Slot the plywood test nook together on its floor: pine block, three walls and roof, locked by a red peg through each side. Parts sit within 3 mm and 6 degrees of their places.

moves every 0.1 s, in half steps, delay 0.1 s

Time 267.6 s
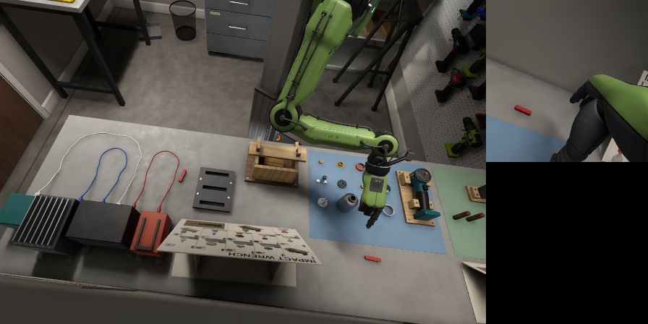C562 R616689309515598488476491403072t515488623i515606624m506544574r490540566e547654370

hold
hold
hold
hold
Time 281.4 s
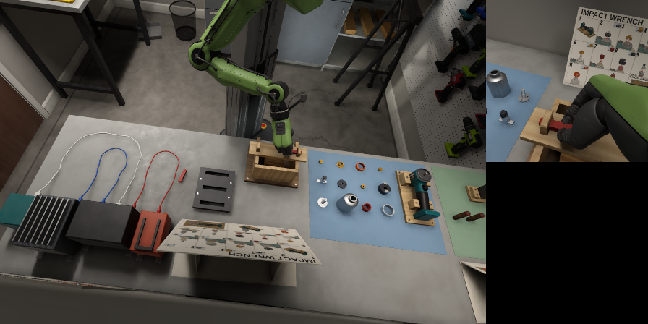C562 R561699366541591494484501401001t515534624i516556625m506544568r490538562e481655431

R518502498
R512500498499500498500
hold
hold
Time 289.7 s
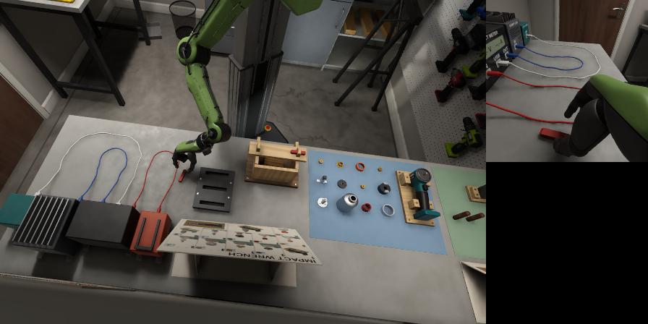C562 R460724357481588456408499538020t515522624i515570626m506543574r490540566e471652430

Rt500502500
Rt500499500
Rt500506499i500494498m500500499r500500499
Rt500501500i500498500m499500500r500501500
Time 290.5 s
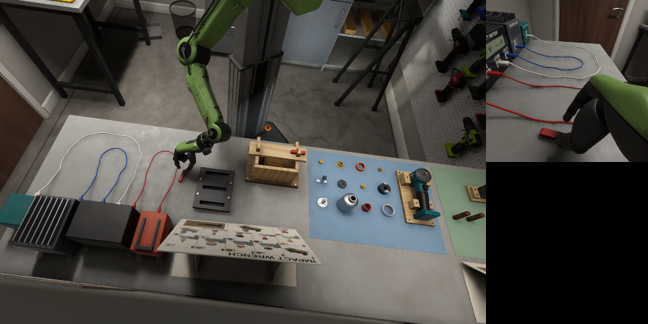C562 R460724357481588456408499538012t515527624i516565625m506543574r490540566e471652430

R500518500504500499500t500504500i500496500
R500534500507500496500t500506500i500495500
R499538498509500495500t500506500i500494500
R499530498508500498500t500505500i500494500
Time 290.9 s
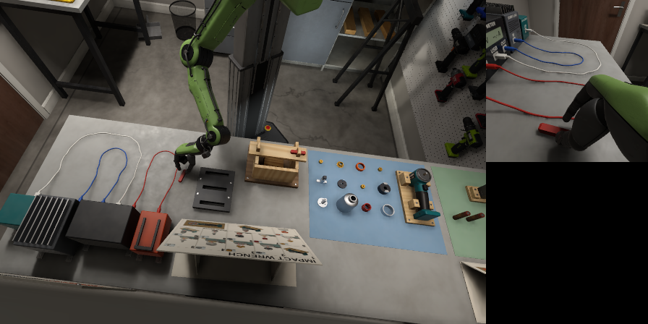C562 R460729357483590459408500538007t515531625i516562626m506543575r490540566e473653430

R500518500t500505500i501494500
Rt500505500i501494500
R500502500500500500500t500503499i501496499r500500499
R500502500t500508497i501491497m500500498r500500498
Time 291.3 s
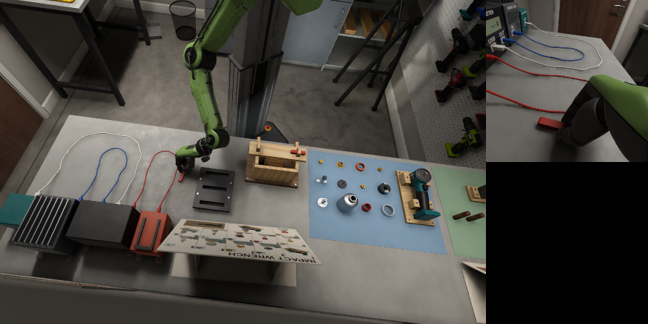C562 R460732357484591461408500538001t516534625i516558627m506543575r490540566e476655428

Rt501514495i502486494m500500497r500500497
Rt500515495i502486494m500500497r500500497
Rt500516495i502485495m500500497r500500497
Rm500500497r500500497
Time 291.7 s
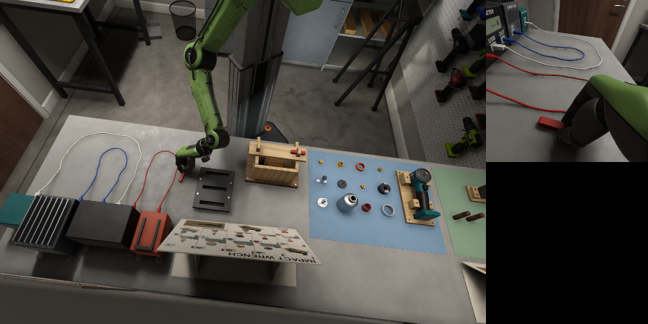C562 R460732357484591462408500538000t516535624i516557625m506544572r490540563e476655428

Rm500500497r500500497
Ri503485494m500500497r500500497
Rm500500497r500498501
Rt501513496r500499501
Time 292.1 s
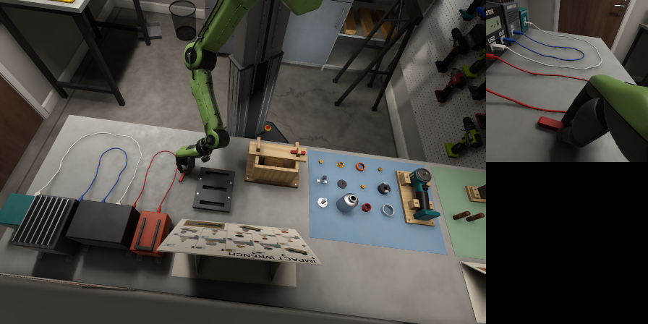C562 R460732357484591462408500538000t516535625i516556626m506544568r490540559e476655428

Rr500499501
Rr500499501
hold
Rr500499501
hold
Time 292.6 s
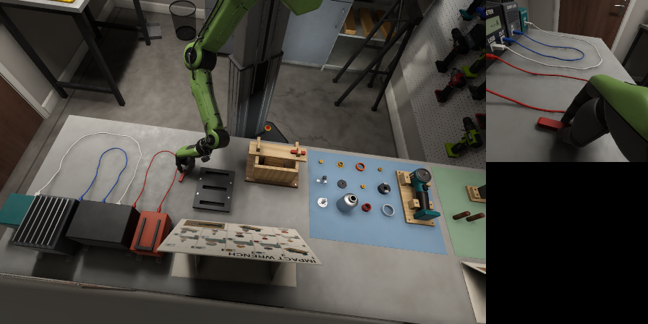C562 R460732357484591462408500538000t516535625i517556626m506544566r490538562e476655428

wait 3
R503482501499496503500
R509462503499490504500
R523450505501480504500
R537452511503470501500
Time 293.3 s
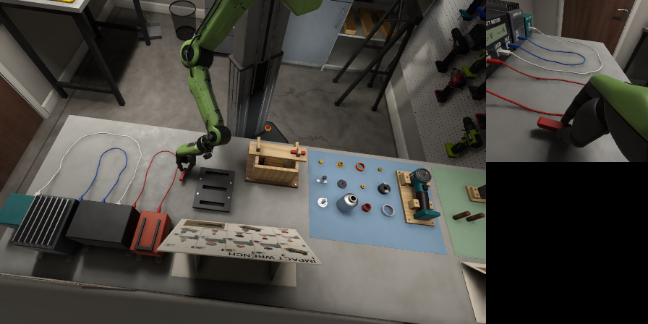C562 R462727357484591461406498534000t516535625i517556626m506544566r490538562e474653430

R544456513504464499500
R544464513504464499500
R541472510504462499500
R538476509505462496500
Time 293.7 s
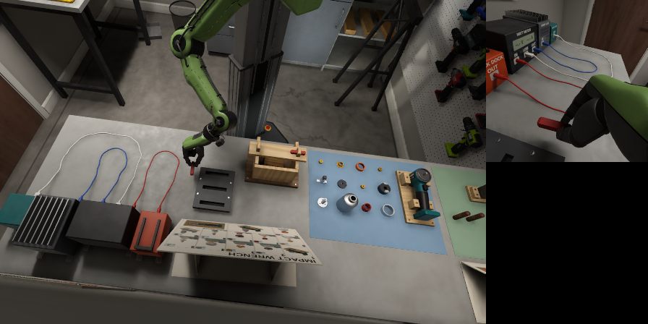C562 R471718359495592460400498509000t516535625i517556626m506544566r490538562e466648435

R537478509504462499500
R537478509504462499500
R537478509504462499500
R537480509504462499500
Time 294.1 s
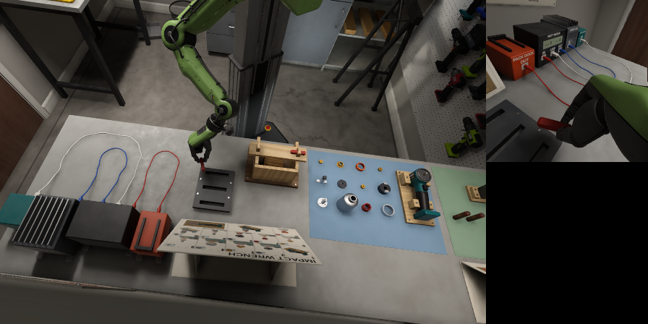C562 R479713361507593463402499481000t516535625i517556626m506544566r490538562e459642437

R534480508504462499500
R534480508504462499500
R534480508504462499500
R536480507504462499500
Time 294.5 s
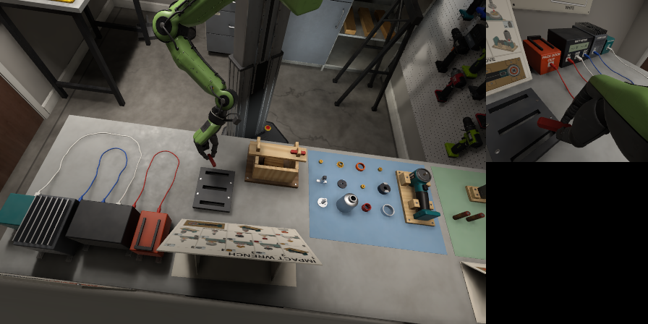C562 R487709363516594469411501454000t516535625i517556626m506544566r490538562e454634437

R534480508503462501500
R534478508503464501500
R537478509503464501500
R538478509504462499500
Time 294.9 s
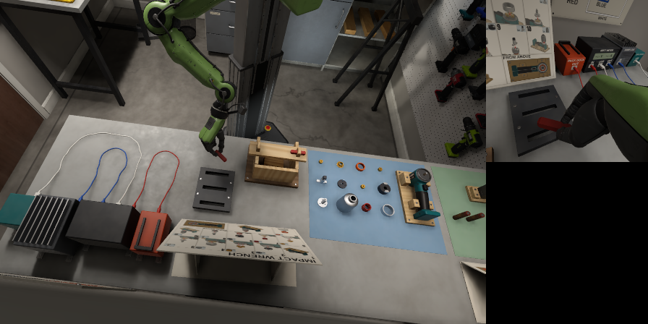C562 R494704365523594477427501432000t516535625i517556626m506544566r490538562e449625433

R541476510504462499500
R543476509504462501500
R545474511505462503500
R548474512505462503500
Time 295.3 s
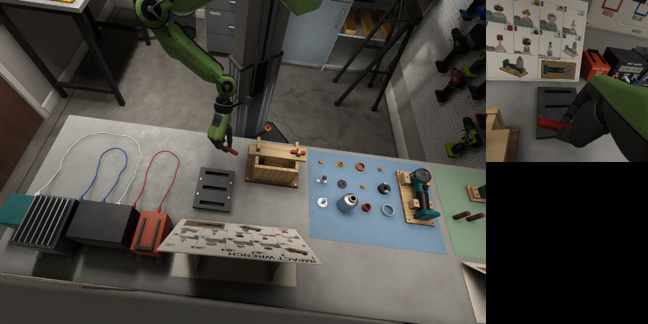C562 R503699367528595487448503414000t516535625i517556626m506544566r490538562e447614425

R550478511503464501500
R545486511502468499500
R534496508499472498500
R523504505499478498500
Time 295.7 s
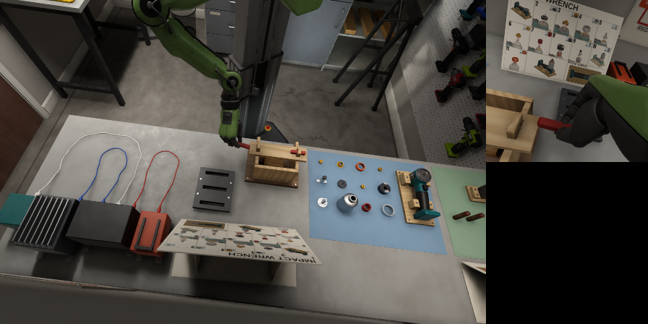C562 R513696370530595496472505404000t516535625i517556626m506544566r490538562e448607417

R513508502499484496500
R509508501499490496500
R504506501499494498500
R503504501
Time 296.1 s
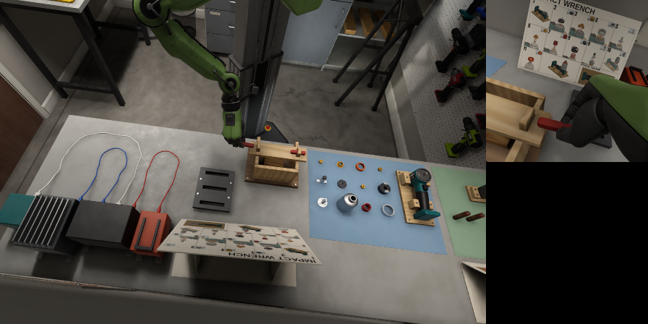C562 R516697370532595498482504402000t516535625i517556626m506544566r490538562e448610420

hold
hold
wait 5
R506504500499500496500
R513508500496502493500
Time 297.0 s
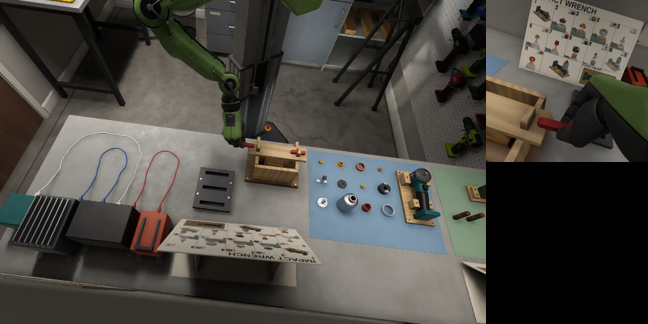C562 R516697371532595498483504402000t516535625i517556626m506544566r490538562e448611421

R513506500
R508502499497502497500
R508500499497500499500
R510502499497500499500
